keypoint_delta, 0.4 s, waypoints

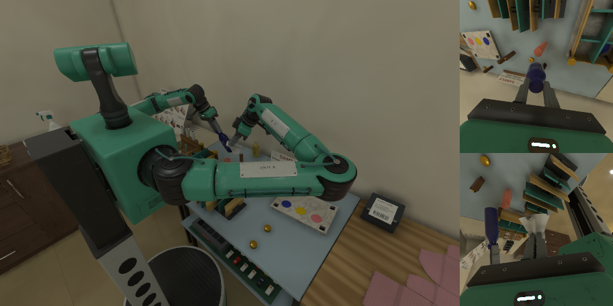R -17 470 768, -54 83 12, -13 6 -99, 3. L -91 496 941, 43 90 -3, -55 29 78, 29. Base. Camera 772, -3 56 83, 100 6 0

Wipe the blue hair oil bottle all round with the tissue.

R556482446500499505499500496 L578517580453508479424531524 B500500500
